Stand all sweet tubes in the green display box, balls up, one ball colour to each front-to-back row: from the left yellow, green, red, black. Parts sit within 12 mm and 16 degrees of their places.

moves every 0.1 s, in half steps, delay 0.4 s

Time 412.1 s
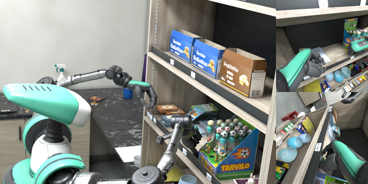C518 R567683642555583508486499599012t516527625i515564625m506543573r490540565l479540558e518664538 L522657699537580454407530478005t515463625i521443625m504443625r487443622l472440609e405656736

Rt500498500i500502500
Rt500497500i500503500
Rt500498500m500500501
Ri500503500r500500501l500500501
hold
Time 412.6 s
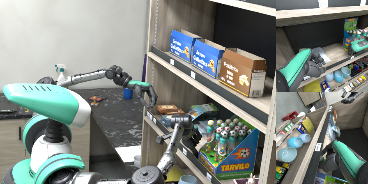C518 R567683642555583508486499599013t515526625i515564625m506544573r490540564l479540558e518664538 L522657699537580454407530478005t515463625i521443625m504443625r487443622l472440609e405656736

R499500498m500500501
Ri499501500r500500501
R498502496
R496502497t500502500
Rt500506500i500496501
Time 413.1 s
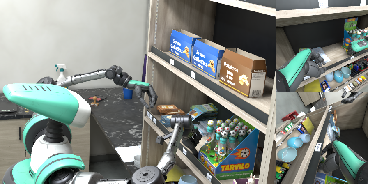C518 R567683642555583508486499599017t515524625i516568625m506544574r490540565l479540559e518664538 L522657699537580454407530478005t515463625i521443625m504443625r487443622l472440609e405656736

hold
R500500500t500506500i500495500
Rt500505500i501493500
Rt500501499i500496499r500500499
Rm500500499l500500499
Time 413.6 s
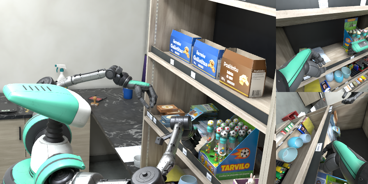C518 R566684641555583508486499599015t515526625i515568625m506544574r490540566l479540559e518664537 L522657699537580454407530478005t515463625i521443625m504443625r487443622l472440609e405656736

hold
Ri500498499m500500498r500500499
hold
hold
hold
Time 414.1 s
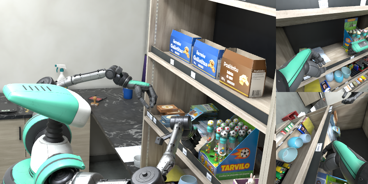C518 R566684641555583508486499599011t515528625i515564626m506544574r490540565l479540559e518664537 L522657699537580454407530478005t515463625i521443625m504443625r487443622l472440609e405656736

hold
R497490499499498494500
R495476498501498484500
R490460498503498474500
R488450497505500469500
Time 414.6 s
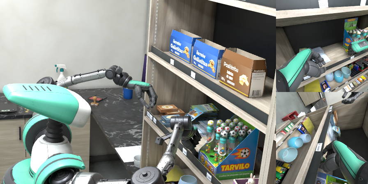C518 R566684641555583508486499599011t515528624i515564625m506544572r490540565l479540558e518664537 L522657699537580454407530478005t515463625i521443625m504443625r487443622l472440609e405656736

R491442500504500462500
R497442499505500460500e486482485
R504444500505500460500
R509448500505500460500
R514450502505500460500
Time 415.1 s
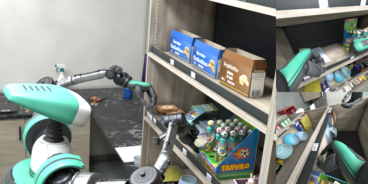C518 R565677641567573510485500599011t515528624i515564625m506544572r490540565l479540558e517662534 L522657699537580454407530478005t515463625i521443625m504443625r487443622l472440609e405656736

R519454502507500459500
R524458504507500459500
R529462504505500460500
R533468504505500460500
R538474504505500460500
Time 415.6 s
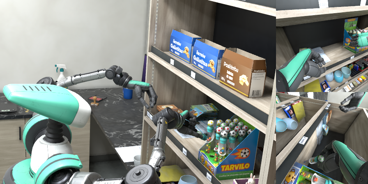C518 R568662641588545513485501599011t515528624i515564625m506544572r490540565l479540558e514660531 L522657699537580454407530478005t515463625i521443625m504443625r487443622l472440609e405656736

R533482504504500467500
R524486504504500476500
R512492503502500486500
hold
hold
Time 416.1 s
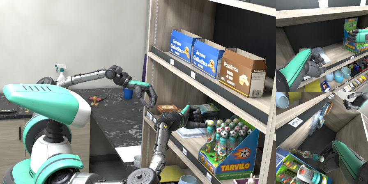C518 R576652642598512514485501599011t515528624i515564625m506544572r490540565l479540558e515663531 L522657699537580454407530478005t515463625i521443625m504443625r487443622l472440609e405656736

hold
hold
hold
hold
hold
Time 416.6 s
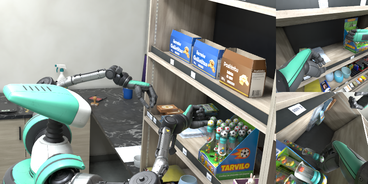C518 R579649643599500515485501599011t515528624i515564625m506544572r490540565l479540558e516665532 L522657699537580454407530478005t515463625i521443625m504443625r487443622l472440609e405656736

hold
R500498500t501506499i501496499m500500499r500500499l500500499
R500496500t501508499i501495499m500500497r500500497l500500498
R499492498
R495484498m500500497r500500497l500500498e496486500
R489476496t500505499i500494499m500500497r500501498l500501498
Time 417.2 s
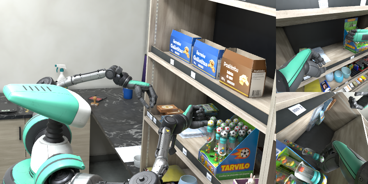C518 R579649643599500514486501599011t515528624i515564625m506544572r490540565l479540558e516665532 L522657699537580454407530478005t515463625i521443625m504443625r487443622l472440609e405656736

R475462494m500500497r500501498l500501498
R460450491501502502500
R441444489502502504500r499501498l500500499
R427448487503504505500
R415456490504506505500e482466495
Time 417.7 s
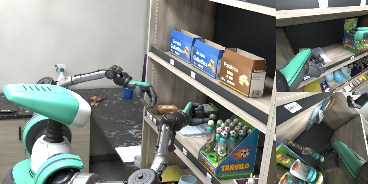C518 R578646643599500514486501599009t516530624i515564626m506544568r491541561l478540555e515663532 L522657699537580454407530478005t515463625i521443625m504443625r487443622l472440609e405656736

R412466492506510504500t500506498
R424480481508512503500t500508498i501492498m500501499l501500499
R442492464508512503500t500509497i501491497m500501498r500501498l501501498
R474496437505512502500t501510497i502490497m500500497
R497498417503512501500t501512497i502489497m500500497r500501498l500501498
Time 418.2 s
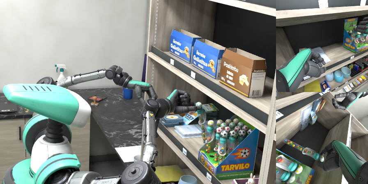C518 R561634640599502511489498599009t516530625i515564626m506544567r490542559l478540554e512656530 L522657699537580454407530478005t515463625i521443625m504443625r487443622l472440609e405656736

R512502410503510501500t501513496i502488496
R514502418503508501500
R511500441
R507498463t501508498i501492498r500501499
R503500483t500505499i500495499m500500501
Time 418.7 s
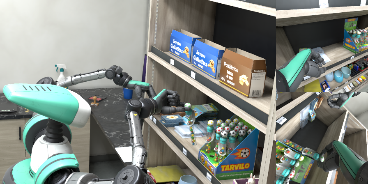C518 R552632626600503501499493600009t515530624i516563626m506545563r490543557l478542552e507656523 L522657699537580454407530478005t515463625i521443625m504443625r487443622l472440609e405656736

R502500495m500500502r500500501l501500501
Rr500499502l501499502
Rm500500502
hold
hold
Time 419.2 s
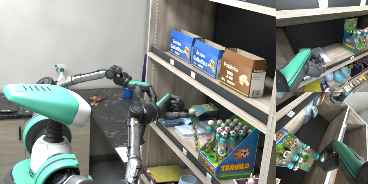C518 R554632614600504499502493600009t515530624i515564626m507545563r490543556l478542551e501662513 L522657699537580454407530478005t515463625i521443625m504443625r487443622l472440609e405656736

hold
Re506506504
Re516518510
Re522526514
Re527532518
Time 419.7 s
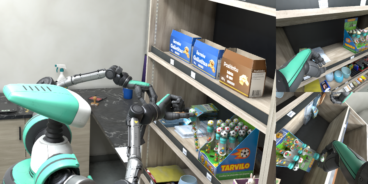C518 R554632614600504499502493600009t515530624i515564626m507544565r490542558l479541553e501662513 L522657699537580454407530478005t515463625i521443625m504443625r487443622l472440609e405656736

R500498500499500498500e526532516
Re527532523
Re527532523
Re529538528 Le500500500
R501498502e529538533
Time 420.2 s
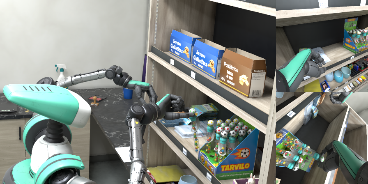C518 R554632614600504499502492600009t515530624i515564626m507544565r490542558l479541553e505667515 L522657699537580454407530478005t515463625i521443625m504443625r487443622l472440609e405657736

Rm500500501r500500501e523534524
hold
hold
R497498499
hold
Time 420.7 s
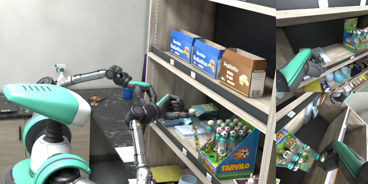C518 R554632614600503499501492600009t515530624i515564626m507544565r490542558l479541553e512676521 L522657699537580454407530478005t515463625i521443625m504443625r487443622l472440609e405656736

hold
hold
hold
hold
hold
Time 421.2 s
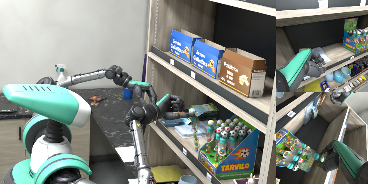C518 R554632614600503499502492600009t515530624i515564626m507544566r490542559l479541553e513678523 L522656699537580454407530478005t515463625i521443625m504443625r487443622l472440609e405656736

hold
hold
R501506497500498491500
R503512496498496483500t501504499i501495499m500500501l500500501
R511516495499496476500r500499501
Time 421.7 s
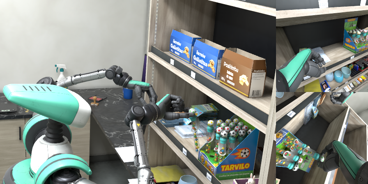C518 R554632614600503499502492600009t515530624i515564626m507544566r490542559l479541553e513678523 L522657699537580454407530478005t515463625i521443625m504443625r487443622l472440609e405656736

R516516497499494476500t500504499m500500502
R525514501500496482500
R528508507
R521504507
hold
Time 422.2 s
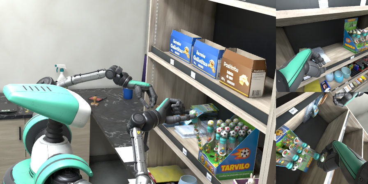C518 R555634614600491501498492600009t516530624i515564626m507544567r490542559l478541554e511681519 L522657699537580454407530478005t515463625i521443625m504443625r487443622l472440609e405656736

hold
hold
hold
hold
hold
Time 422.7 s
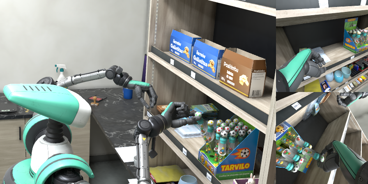C518 R560635615599485502497493600009t515530624i515564626m507544568r490541560l478541554e509684517 L523657699537580454407530478005t515463625i521443625m504443625r487443622l472440609e405656736

hold
hold
hold
hold
hold
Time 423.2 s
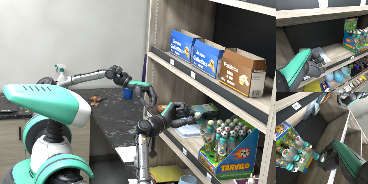C518 R560635615599486502496493600009t515530624i515564626m507544568r490541560l478541554e509684517 L522657699537580454407530478005t515463625i521443625m504443625r487443622l472440609e405656736

R504500503
R507502505
R507506505
R504508503
R503508501
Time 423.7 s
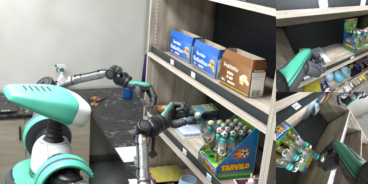C518 R560635615599486502497493600009t515530624i515564626m507544568r490541560l478541554e509684517 L522657699537580454407530478005t515463625i521443625m504443625r487443622l472440609e405656736

R500510500
R497512499
R497514499
R500514500
R500514500
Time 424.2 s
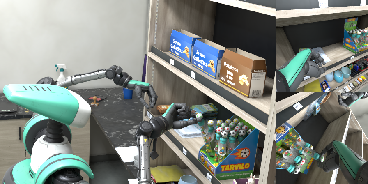C518 R561637615599486502497493600009t515530624i515564626m507544568r490541560l478541554e510685518 L522657699537580454407530478005t515463625i521443625m504443625r487443622l472440609e405656736

hold
hold
hold
hold
hold
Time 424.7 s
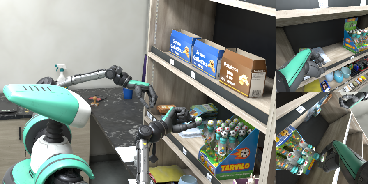C518 R561641615599486502496492600009t515530624i515564626m507544568r490541560l478541554e509686516 L522657699537580454407530478005t515463625i521443625m504443625r487443622l472440609e405656736

R502500499499500503500
R512496501497498508500
R523492502494494516500
R530490503491486522500t501504499i500496499l501499501
R531490500489476523500
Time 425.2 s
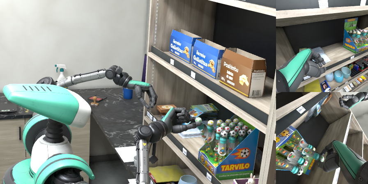C518 R561641615599486502497493600009t515530624i515564626m507544568r490541560l478541554e508686516 L522657699537580454407530478005t515463625i521443625m504443625r487443622l472440609e405656736

R528490498487468520500
R524492495488464517500
R523500498490464516500
R524510499492464515500i501495499
R524522504493470517500t501505499i501494499l500501500
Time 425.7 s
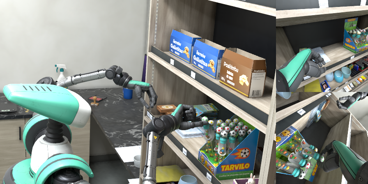C518 R567640616599502515485499599010t516530624i515564626m507544568r490541560l479540555e509683517 L522657699537580454407530478005t515463625i521443625m504443625r487443622l472440609e405656736

R524528504494478516500t501506499m500500499l500501499
R518526505495488513500t500504499i500495499
R510520502497496508500t500503499i500497499
R503510501t500501500i500499500m500500501l500500501
Rt501500500i500501500m500500501
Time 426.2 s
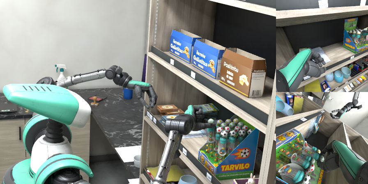C518 R573643617590517541458502591009t516530624i515564626m507544568r490541560l479540555e510682518 L522657699537580454407530478005t515463625i521443625m504443625r487443622l472440609e405656736

Rt500499500i500501500
Rt500498500i500502500
Rt500497500i500503500
hold
Rt500499500m500500502r500500502l500500501
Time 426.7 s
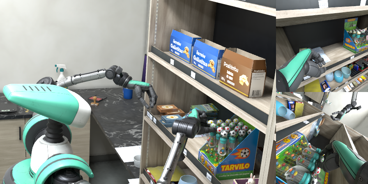C518 R575646618587522544455502589011t516529624i515565626m507544568r490541560l478541555e511684519 L522656699537580454407530478005t515463625i521443625m504443625r487443622l472440609e405656736

R500498500l500500502
R500496500
R500494500m499500502r500500502l500500502
Rr500500502
Rm500500502
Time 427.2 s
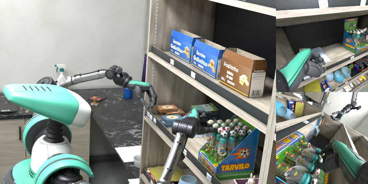C518 R575646618587522544455502589015t516526624i515568626m507544569r490541561l478541555e511684519 L522657699537580454407530478005t515463625i521443625m504443625r487443622l472440609e405656736

Ri500499499m500500502r500500502
Rm500500502l501499501
Rm500500502
Rt499500500m500500502r500499501
R496498497l500499501
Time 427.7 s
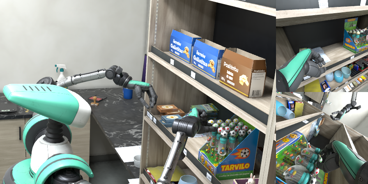C518 R575646618587522544455502589015t516526624i515568626m506544571r490541564l478540558e511683520 L522657699537580454407530478005t515463625i521443625m504443625r487443622l472440609e405656736

R488496494r500499501
R477490489
R466486485
R455476486501506502500t500498500i499502500
R448464490501514506500
R442460495499520512500i500502500
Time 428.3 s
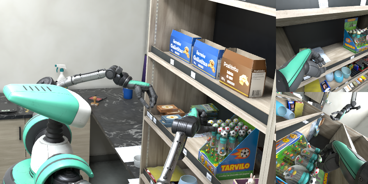C518 R574645617587522544455502589015t515526624i515568625m506544574r490540566l478539559e511683519 L522657699537580454407530478005t515463625i521443625m504443625r487443622l472440609e405656736

R437468499496520520500e504460509
R436478502493520526500e511456517
R436482502491518531500e513454527
R443488501492514529500
R454492502493512523500
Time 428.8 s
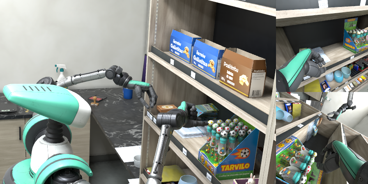C518 R563639614590525536462500593017t515524624i515569625m506544574r490540566l478539560e509679517 L522656699537580454407530478005t515463625i521443625m504443625r487443622l472440609e405656736

R472494502496508515500
R489496501497504508500
R497498499
hold
hold
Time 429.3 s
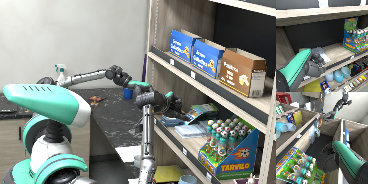C518 R548636614586547521476500597018t515524624i515570625m506544574r490540566l478539560e511669522 L522657699537580454407530478005t515463625i521443625m504443625r487443622l472440609e405656736

hold
hold
hold
hold
hold
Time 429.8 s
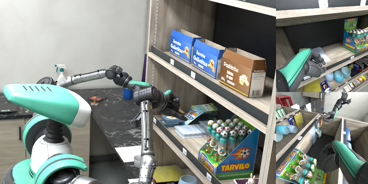C518 R547635614584550519478500597018t515524624i515570625m506544574r490540566l478539560e512668523 L522657699537580454407530478005t515463625i521443625m504443625r487443622l472440609e405656736

hold
hold
hold
hold
hold
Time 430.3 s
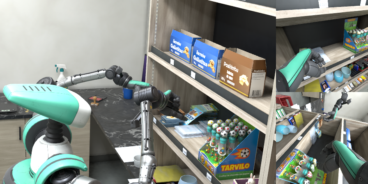C518 R547635614584550519477500597018t515524624i515570625m506544574r490540566l478539560e512668523 L522657699537580454407530478005t515463625i521443625m504443625r487443622l472440609e405656736

done
